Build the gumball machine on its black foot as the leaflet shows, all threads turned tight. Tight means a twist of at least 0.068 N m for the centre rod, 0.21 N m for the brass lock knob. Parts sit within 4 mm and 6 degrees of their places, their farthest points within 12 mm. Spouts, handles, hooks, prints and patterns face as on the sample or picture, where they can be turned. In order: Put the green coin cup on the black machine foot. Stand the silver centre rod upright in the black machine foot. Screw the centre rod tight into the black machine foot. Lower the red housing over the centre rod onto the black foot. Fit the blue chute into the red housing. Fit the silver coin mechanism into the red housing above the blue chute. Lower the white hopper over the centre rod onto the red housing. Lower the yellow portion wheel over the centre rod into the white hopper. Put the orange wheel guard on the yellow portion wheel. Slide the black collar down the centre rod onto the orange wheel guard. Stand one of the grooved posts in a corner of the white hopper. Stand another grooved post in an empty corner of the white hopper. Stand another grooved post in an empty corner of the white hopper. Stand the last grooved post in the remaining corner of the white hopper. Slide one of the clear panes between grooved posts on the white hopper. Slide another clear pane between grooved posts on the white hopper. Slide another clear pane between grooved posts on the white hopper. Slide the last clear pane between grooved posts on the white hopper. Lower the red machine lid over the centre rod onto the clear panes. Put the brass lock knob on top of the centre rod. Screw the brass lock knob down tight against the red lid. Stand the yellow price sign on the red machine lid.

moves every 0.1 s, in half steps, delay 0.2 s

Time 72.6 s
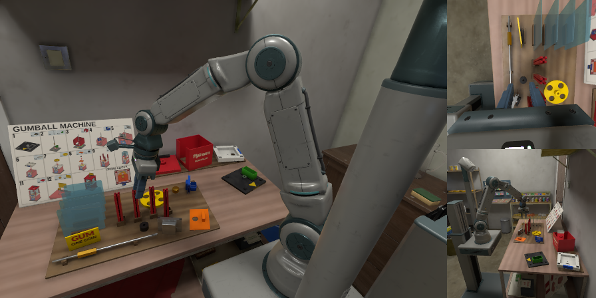C527 R438612379479597489452500588033e523509364

R410520415497506506500
R426548432497506506500
R447572451
R472592474497502503500
R487596490
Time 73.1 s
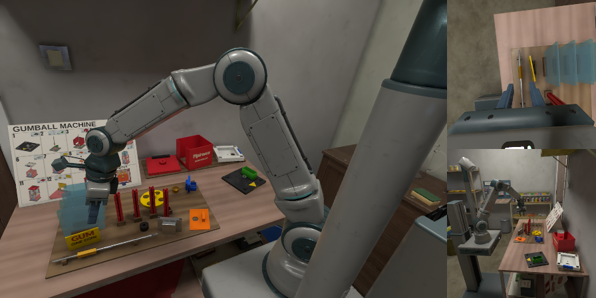C527 R418621359474596488457500590033e506517360

R499580499
R501554501
R503526500
R501508501
hold
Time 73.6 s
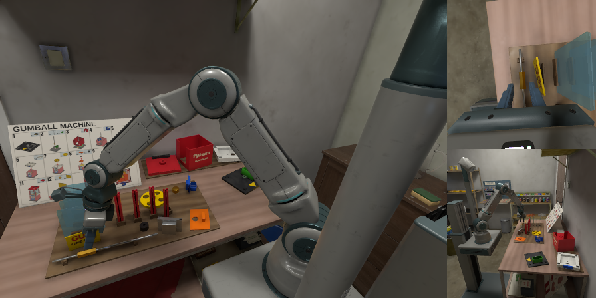C527 R416639358474596487457500590033e498524362

hold
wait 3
R499510501
R497524503501500501500
R496538501
R497544500500500503500
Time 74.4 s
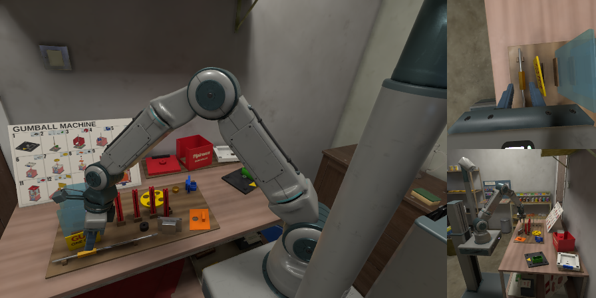C527 R416641358473596487457500590033e496525363

R499538501
R500528503
R500514500
hold
hold
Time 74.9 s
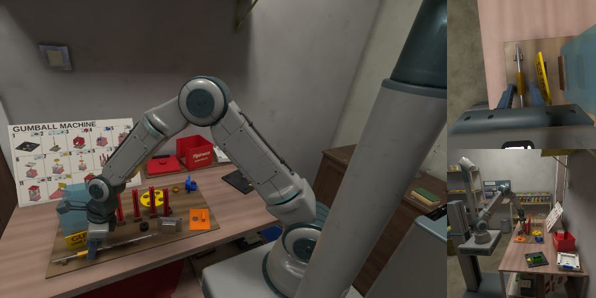C527 R415649358472595487457499590033e493529364

R501498501500500500467
hold
hold
hold
hold
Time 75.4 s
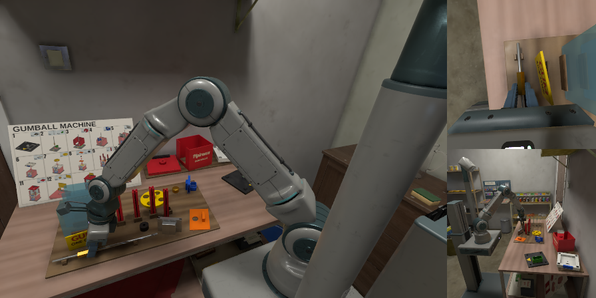C527 R416649358472595487457500590015e493529364

hold
hold
hold
R499498501
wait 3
R500480503e511492503
R500458503e521480499
R501426499e536464491
R503402497e546454484
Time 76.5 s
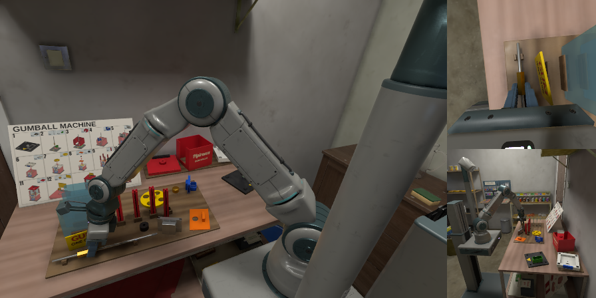C527 R415647359472595487457499590015e495528364

R511384500500500497500e556450480
R525384506502500493500e560450478
R549404511504500487500e561454480
R575430520506502483500
R604462527509502478500
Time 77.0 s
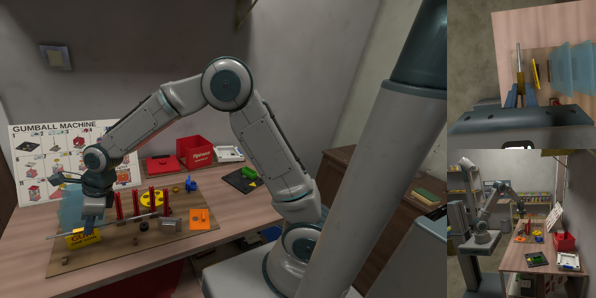C527 R419621359475596488457500590015e509515360

R627484533510504470500
R636496541510504468500
R636500546512504466500
R633502558513502465500
R629500567512502463500
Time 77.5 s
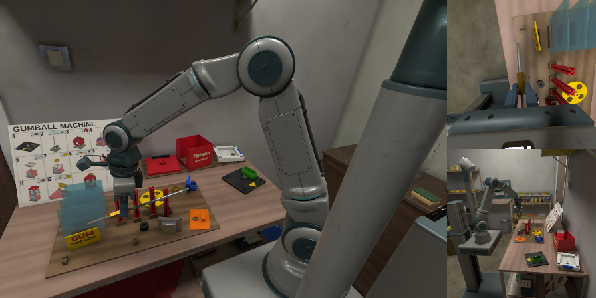C527 R447614367496600496460502591015e524507355

R620500581512504463500
R613500591513504462500
R604498599513504462500
R599498605513504462500
R593498611515504463500
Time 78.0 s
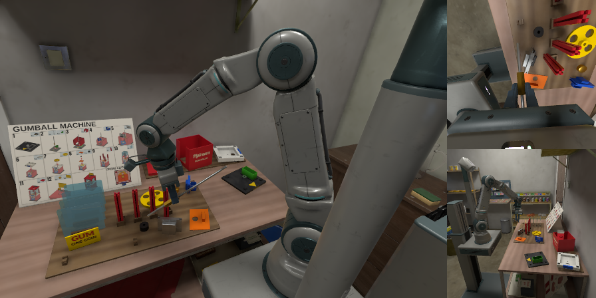C527 R478613386527596507463504593015e528505357

R586498615515502463500
R583496617513502465500
R581494619512504463500
R581494619515504463500
R579494619515502463500
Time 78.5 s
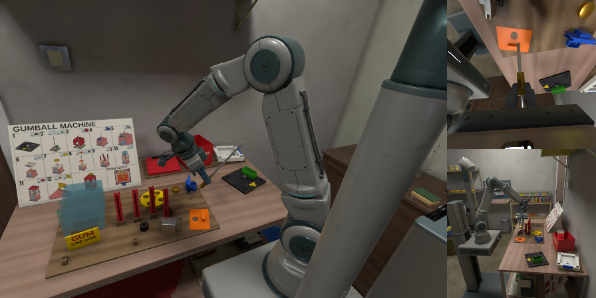C527 R500612414555582516467504594015e522509365

R576496619513502465500
R579494619513504465500
R579494619515502463500e465548564
R577494617513502462500
R574502614513502465500
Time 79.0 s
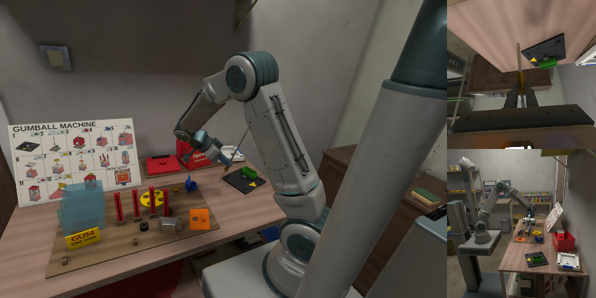C527 R520610444578559521472502596015e513519379

R570512607512502466500
R556532587510500473500
R541548563506500480500
R523552536503500489500
R510544516
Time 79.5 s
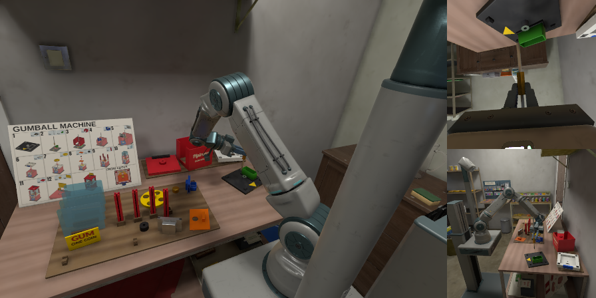C527 R537613470591534524474500597015e505536395

R501526504501498499500
hold
hold
hold
hold
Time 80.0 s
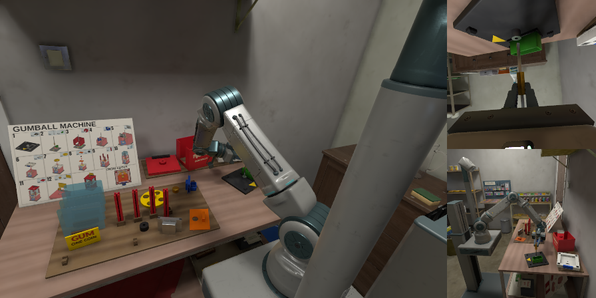C527 R539621473592530525474500597015e503541398

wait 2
R501500499
R501502499
R501506499
R501506499
R501508499
R501508499
R500510500
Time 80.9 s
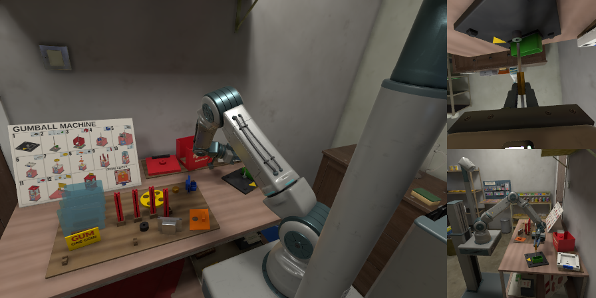C527 R539622472592530525474500597015e502541398

R500510500
R500510500
R500510500
R500510500
R500508500
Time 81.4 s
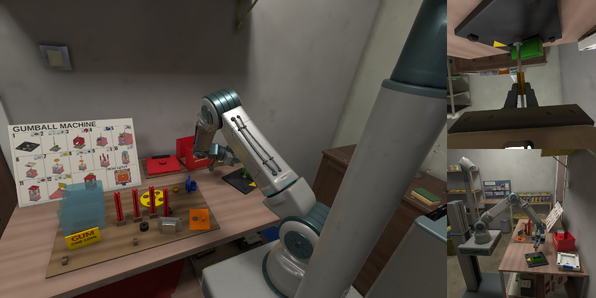C527 R539625472592530525474500597015e501543399

R500508500
R500510500
R500498500
hold
hold
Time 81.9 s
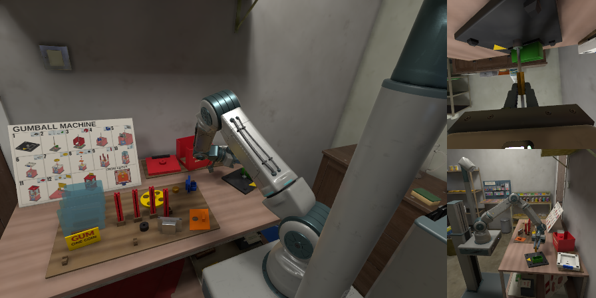C527 R539626473592530525474501597015e501544400

hold
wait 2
R500498497500500500518
hold
R499500499
hold
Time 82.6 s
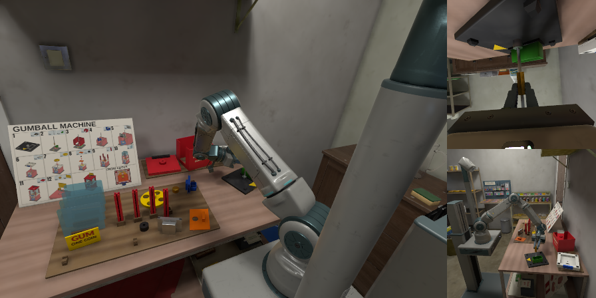C527 R539626472592531525474501597032e501544399

hold
hold
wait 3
R501500499
hold
hold
